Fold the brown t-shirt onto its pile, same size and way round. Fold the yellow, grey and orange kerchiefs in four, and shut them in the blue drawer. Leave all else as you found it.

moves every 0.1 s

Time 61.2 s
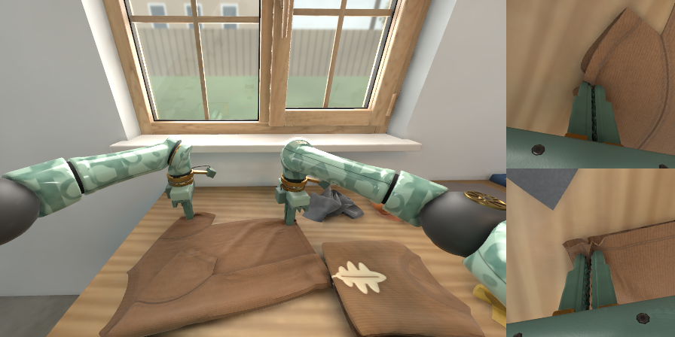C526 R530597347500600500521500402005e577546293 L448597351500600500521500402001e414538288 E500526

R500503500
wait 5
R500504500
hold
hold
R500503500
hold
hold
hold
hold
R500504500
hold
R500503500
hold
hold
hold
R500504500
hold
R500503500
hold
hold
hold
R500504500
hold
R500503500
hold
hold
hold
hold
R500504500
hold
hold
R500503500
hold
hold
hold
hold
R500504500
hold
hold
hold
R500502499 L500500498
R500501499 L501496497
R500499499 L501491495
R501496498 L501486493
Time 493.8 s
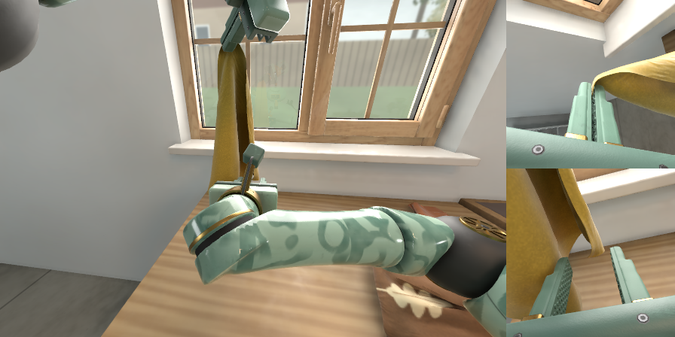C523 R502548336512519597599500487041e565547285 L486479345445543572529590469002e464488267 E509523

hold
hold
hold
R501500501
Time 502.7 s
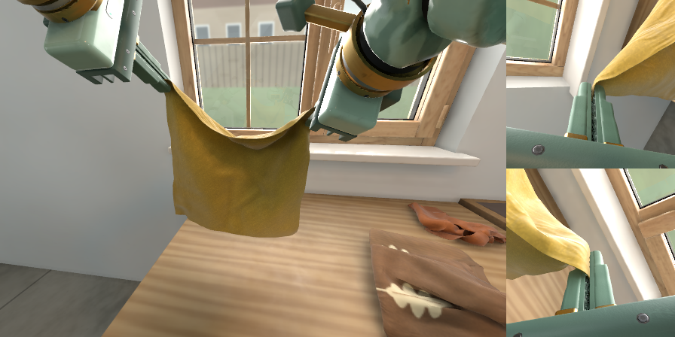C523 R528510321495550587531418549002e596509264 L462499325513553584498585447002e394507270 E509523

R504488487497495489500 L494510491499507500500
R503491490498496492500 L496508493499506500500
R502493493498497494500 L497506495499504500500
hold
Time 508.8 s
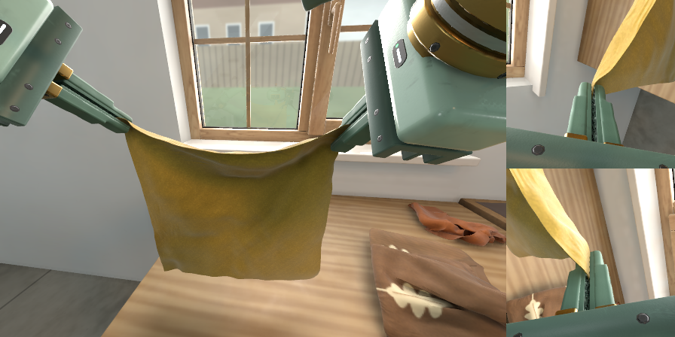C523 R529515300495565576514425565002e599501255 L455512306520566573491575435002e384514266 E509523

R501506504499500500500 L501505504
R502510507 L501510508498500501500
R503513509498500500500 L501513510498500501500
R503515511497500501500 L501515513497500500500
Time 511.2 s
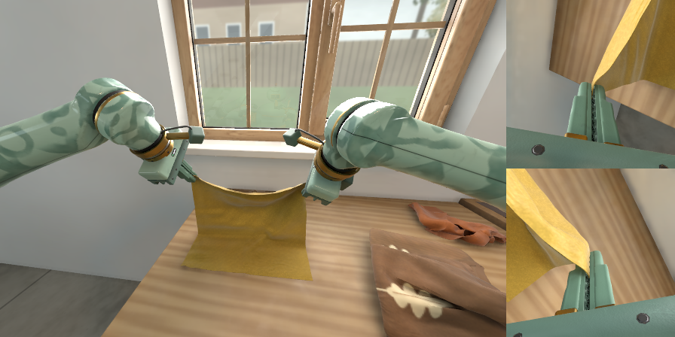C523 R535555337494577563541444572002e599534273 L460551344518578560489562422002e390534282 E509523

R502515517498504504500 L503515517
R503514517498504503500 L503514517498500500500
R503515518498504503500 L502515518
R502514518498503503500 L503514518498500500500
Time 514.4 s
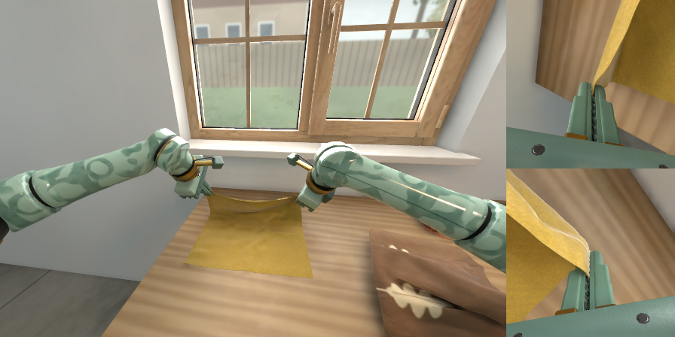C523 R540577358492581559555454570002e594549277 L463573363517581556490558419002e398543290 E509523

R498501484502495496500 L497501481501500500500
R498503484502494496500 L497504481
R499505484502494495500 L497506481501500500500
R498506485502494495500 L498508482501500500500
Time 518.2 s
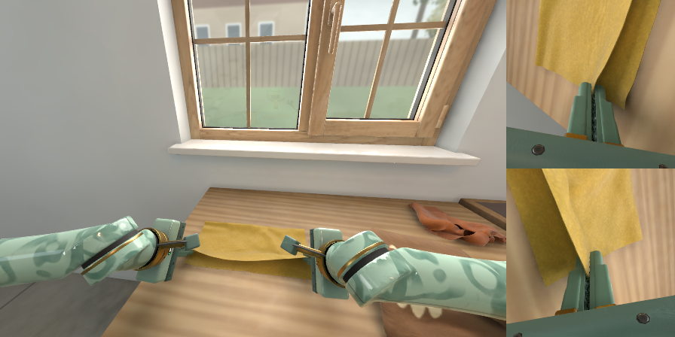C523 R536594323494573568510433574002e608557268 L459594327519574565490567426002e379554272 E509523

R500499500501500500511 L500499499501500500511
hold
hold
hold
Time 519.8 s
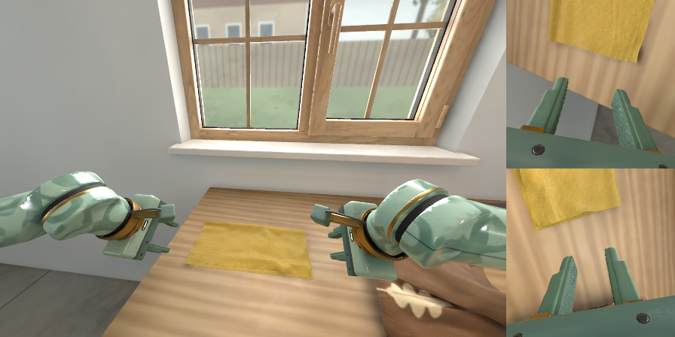C523 R547576316496581558514443581031e616543262 L449581324517583554485556418047e374547266 E509523

R510479496495510503500 L505483498494510507505
R510479496495512504500 L507483499495512508500
R511480496495513505504 L509483500495512508506
R511481496495513504500 L511484500494512508500e515482516
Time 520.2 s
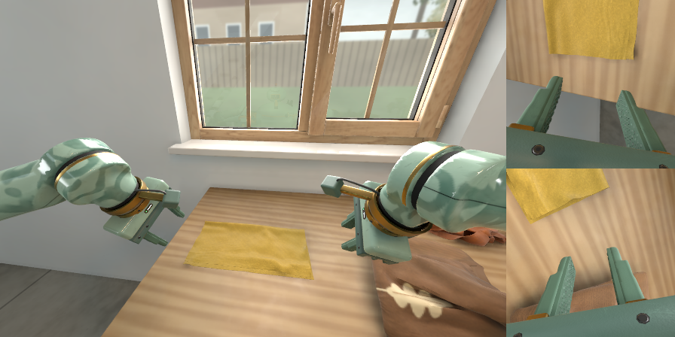C523 R551568315501585552532450581035e616535260 L452574324516589544466546418058e379543272 E509523

R511481496495512504500 L513485500495512508505
R512481496495512504500 L515485501495512508500
R513483496495512505500 L515486501495512508506
R513484496495512505500 L516487502495512508500
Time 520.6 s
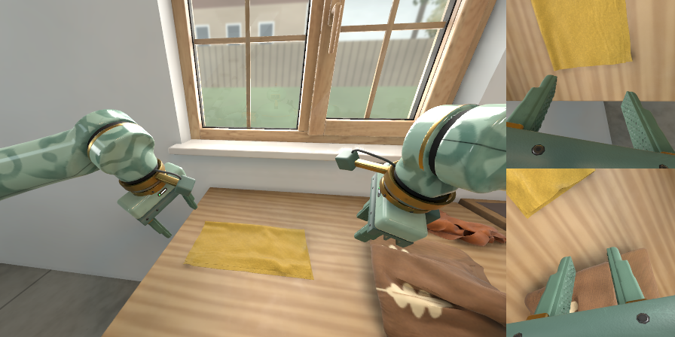C523 R556562313503589546546458578035e616528257 L458569325513593535449536422069e386535279 E509523

R513484495495513504504 L517489502495512508505
R513485495495513504500 L517490501494512508500
R513486495495512504504 L517492501495512508506
R513488495495512504500 L516494501495512507500
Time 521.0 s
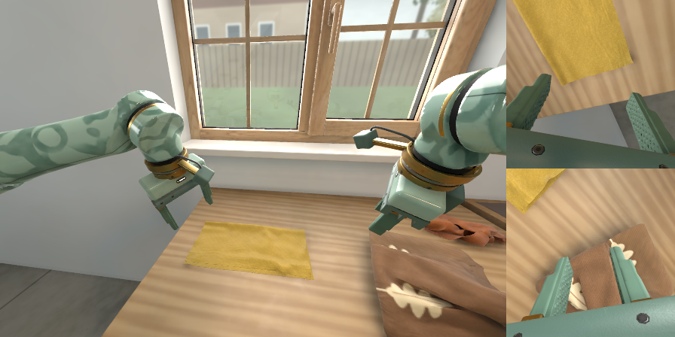C523 R561556312505592539562467571041e617523254 L465565326507596525432523430080e396528285 E509523

R513489495495512505500 L515497502495512507503
R513490495497513505500 L515498502496513505500
R514490495499514504500 L516499502497513503504
R514490494499515504500 L516499502498514502500
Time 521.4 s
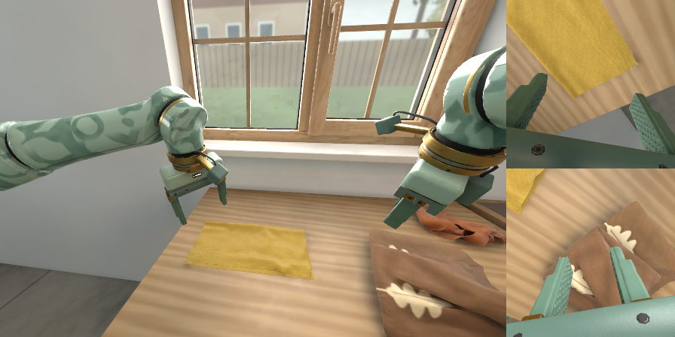C523 R567551309505594533579476557041e618520250 L472564328503598517418513445087e405525289 E509523

R514491494499515504503 L516500502497514502504
R514491494499515505500 L517501502497514502500
R514492494499515505500 L517501502497514501504
R515491493499514504500 L517501503498514501500
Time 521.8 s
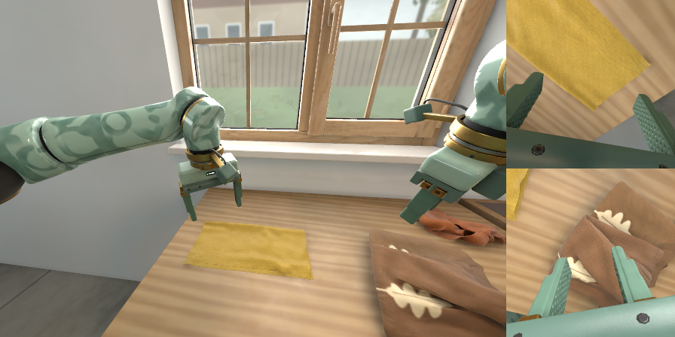C523 R573548307505595530591483538044e620517245 L479565329504599512408508463095e412523292 E509523

R516492493499514504500 L517502503498514501503
R515493492499515504500 L518503502497515502500
R515493492499515504504 L518503502497515502504
R516493492499514504500 L518504503498514502500
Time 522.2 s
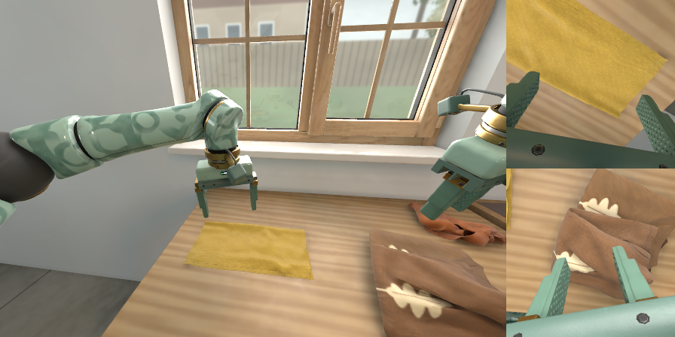C523 R579545304505596528597488521045e623516240 L485566330503600507402505481102e420522295 E509523

R516494492499514505500 L518505503498514501504
R517495492500515505500 L519507503497514501500
R516496492499514504500 L518508502497513502500
R515497493499513503500e506505492 L516508502498512502500
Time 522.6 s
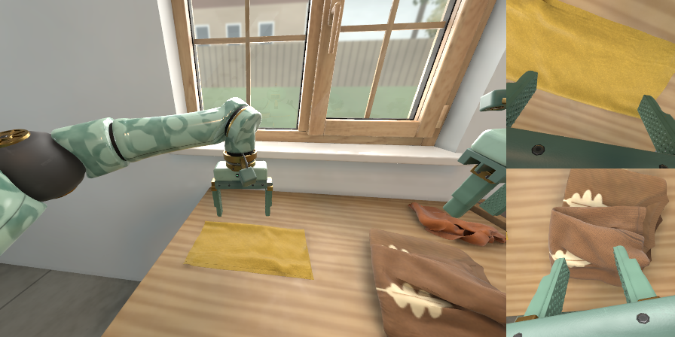C523 R587543301504597525600496498048e625516235 L494569332501600502400501503106e429523297 E509523

R512498494499511503500 L514506502498510501504
R509499495500508503503 L511506502499508500500
R506499496500505502500 L507504501499506500500
L503501500
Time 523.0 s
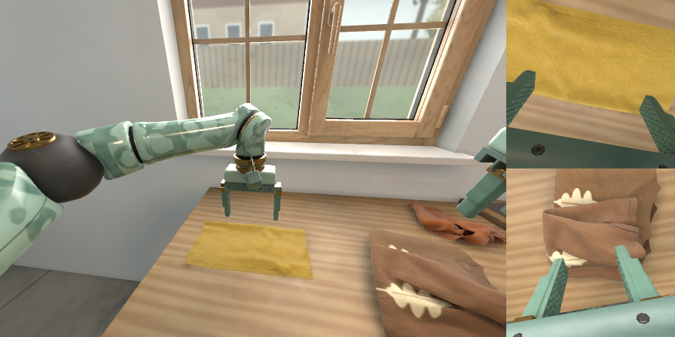C523 R590543299503597525599500488051e627518233 L498572333501600500401501514110e435524298 E509523

R501499499500501500500
hold
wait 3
L499503499
L499507499
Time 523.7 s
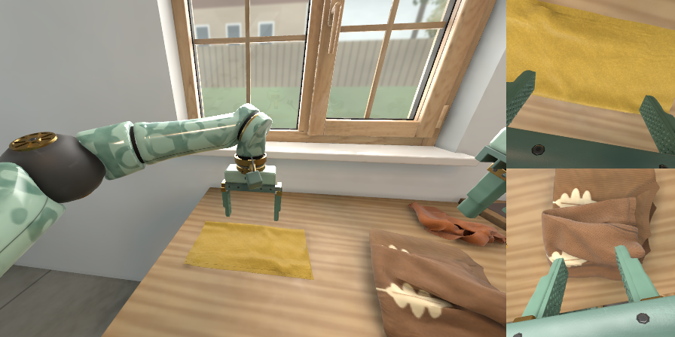C523 R591543299503597525599500487051e627518233 L498572333501600500401501513110e435524298 E509523

L499512499
L499515500500499501500
L499519500
L499522499500499500500
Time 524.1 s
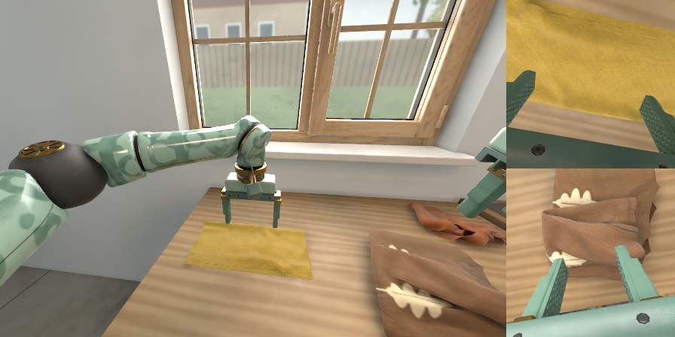C523 R591543299503597525599500487051e627518233 L498579333500600500401500513110e435527299 E509523

L499523499
L499523499501499500500
L499522500
L499522499500499500500
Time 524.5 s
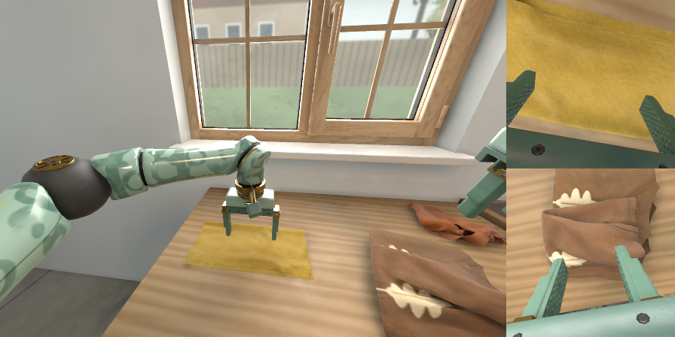C523 R591543299503597525599500487051e627518233 L498587333500600500401500512110e433533300 E509523

L499520500
L499518500e498514502
L499513499e499512502
L499509499
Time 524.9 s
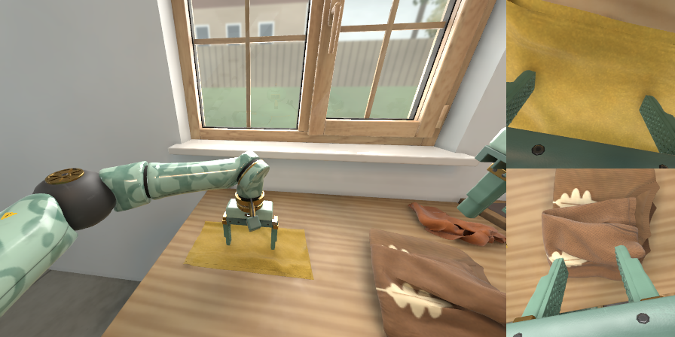C523 R591543299503597525599500487051e627518233 L497596333500600500401500511110e433538301 E509523

L499504499
L500501499
hold
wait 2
L500501500
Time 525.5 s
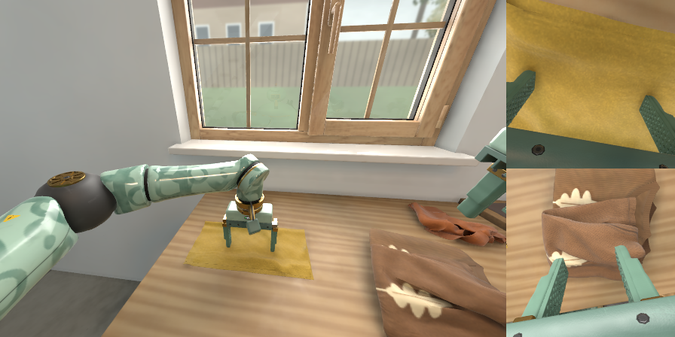C523 R591543299503597525599500487051e627518233 L497598333500600500401500511110e433539301 E509523

L500502500
L499503499
L499503499
L500504499500499500500
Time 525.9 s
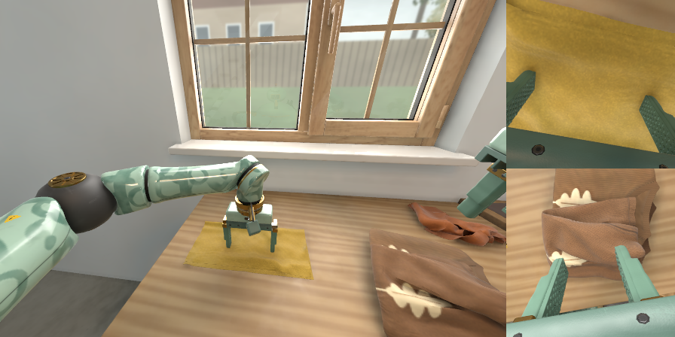C523 R591543299503597525599500487051e627518233 L497598333500600500401500511110e433540301 E509523

hold
hold
L499503500
hold
L499503499500500500494
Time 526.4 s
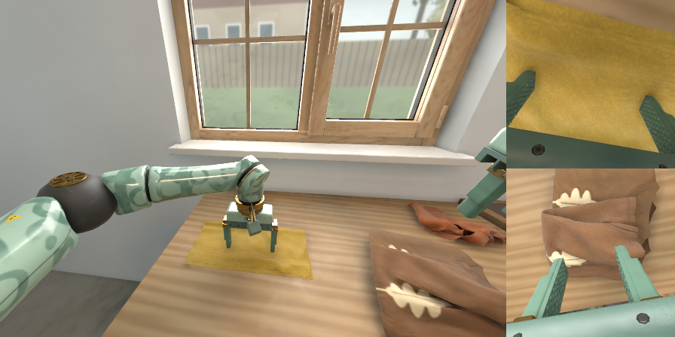C523 R591543299503597525599500487051e627518233 L497598333499600501401499510110e433540301 E509523

hold
hold
hold
L500503500499500500495
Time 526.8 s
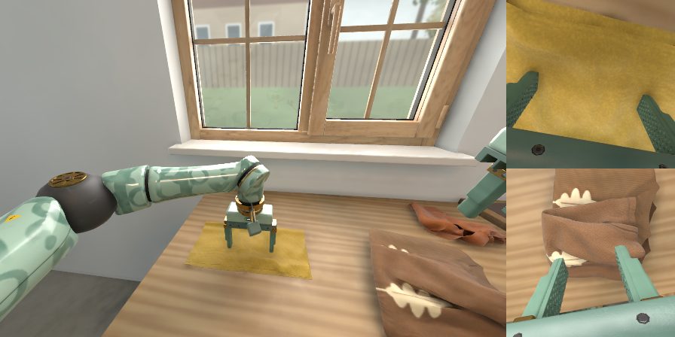C523 R591543299503597525599500487051e627518233 L497598333499600501401499510099e433540301 E509523

hold
L500503500500500500495
hold
L499503499500500500495
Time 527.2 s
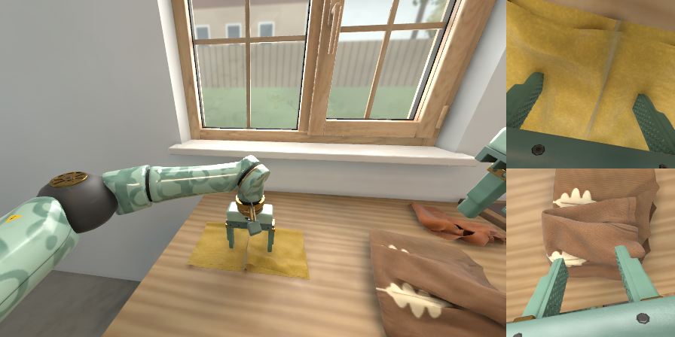C523 R591543299503597525599500487051e627518233 L497598333499600500401499510089e433540301 E509523

hold
L500503499500500500495
hold
L500503500500500500494
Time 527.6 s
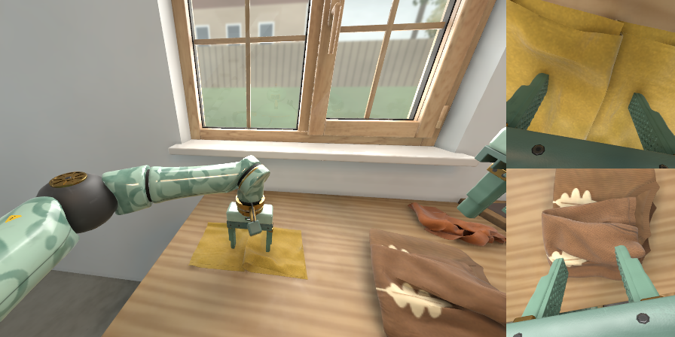C523 R591543299503597525599500487051e627518233 L497598333499600501401499510079e433540301 E509523

hold
L499503499500500500495
hold
L499504499499500500494
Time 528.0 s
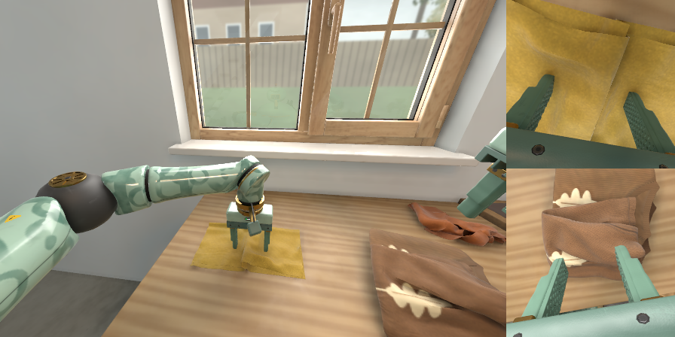C523 R591543299503597525599500487051e627518233 L497598333500600501401499510068e433540301 E509523

hold
L500503500500500500495
hold
L500503500500500500495
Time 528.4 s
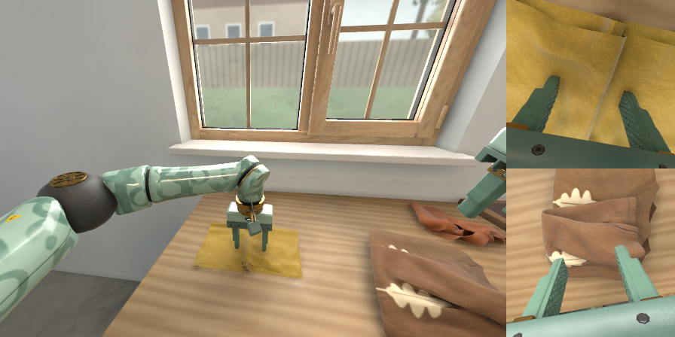C523 R591543299503597525599500487051e627518233 L497598333499600501401499510058e433540301 E509523

hold
L499504499500500500495
hold
L499503499500500500495
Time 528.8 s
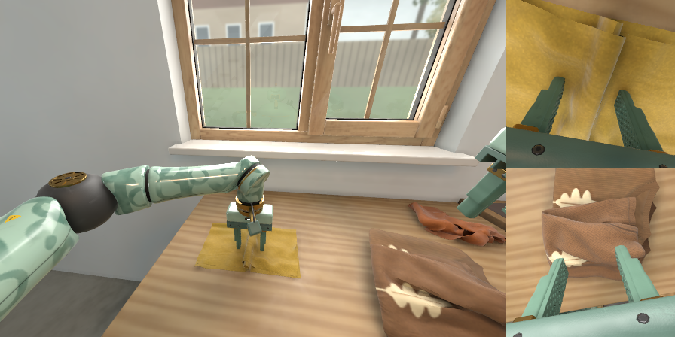C523 R591543299503597525599500487051e627518233 L497598333500600501401499510053e433540301 E509523

hold
L500503500499500500494
hold
L500504499500501500495
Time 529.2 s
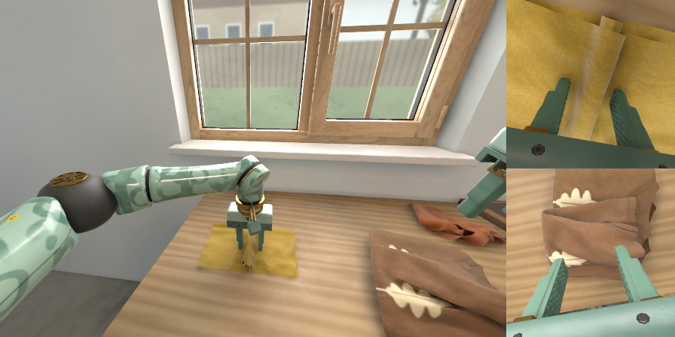C523 R591543299503597525599500487051e627518233 L497598333500600500400499510043e433540301 E509523

hold
L499503499500500500494
hold
L500503500500500500496
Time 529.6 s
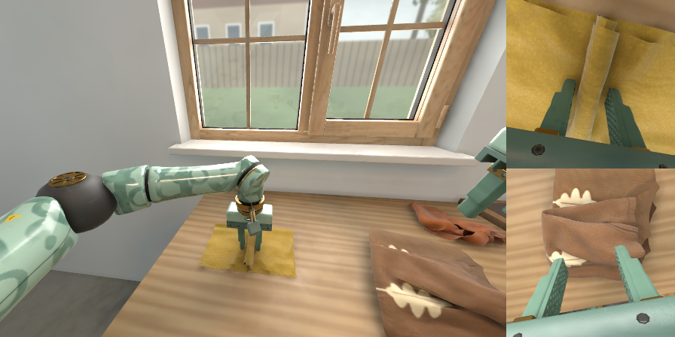C523 R591543299503597525599500487051e627518233 L497598333500600501401499510032e433540301 E509523

hold
L500504499500500500494
hold
L499503499499500500494
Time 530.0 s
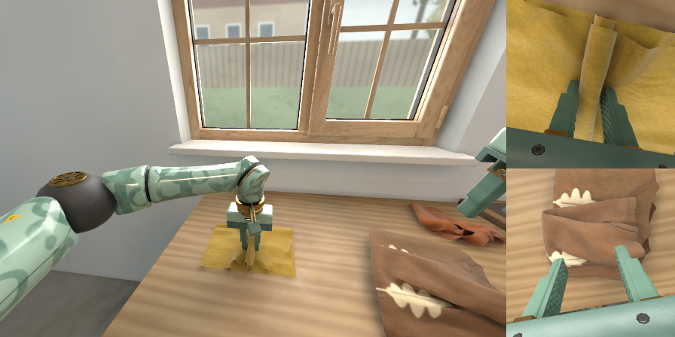C523 R591543299503597525599500487051e627518233 L497598333500600501401500510023e433540301 E509523

hold
L500504500500500500495
hold
L500503499500500500493
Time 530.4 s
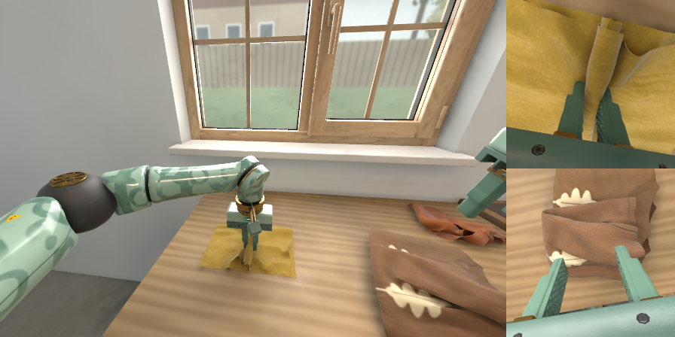C523 R591543299503597525599500487051e627518233 L497598333500600501401500510006e433540301 E509523

L499503499499500500493
hold
hold
hold
L499504500500500500490
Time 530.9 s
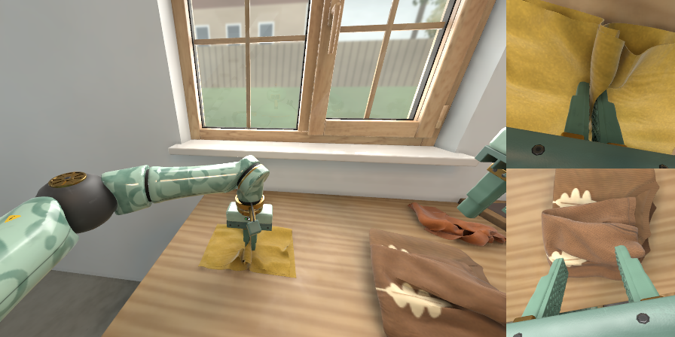C523 R591543299503597525599500487051e627518233 L497598333500600500401500510005e433540301 E509523

hold
L499504499
hold
hold
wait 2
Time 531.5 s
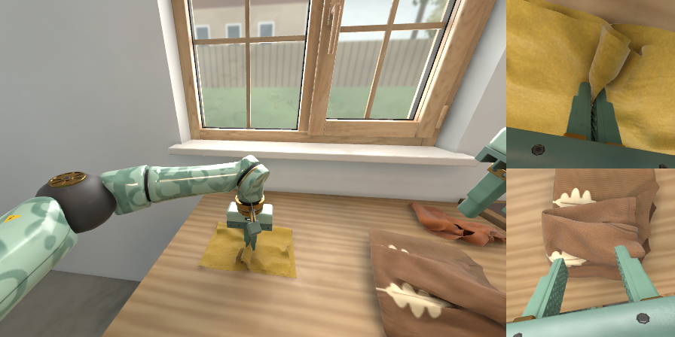C523 R591543299503597525599500487051e627518233 L497598333500600501401500510003e433540301 E509523

L499498500
L499496500
L499492499
L499486499
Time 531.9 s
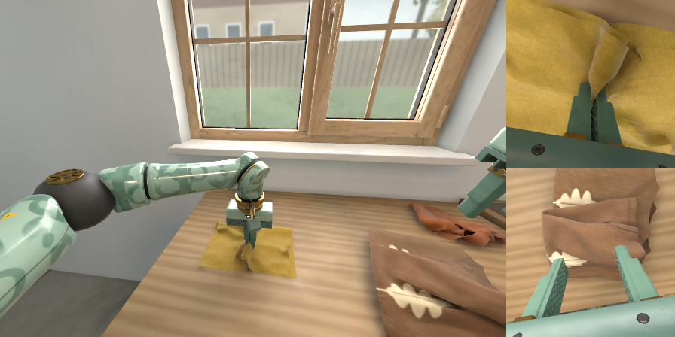C523 R591543299503597525599500487051e627518233 L497596333500600500401500510003e433538301 E509523

L500481499
L500479499499501500500
L500478499
L500478499
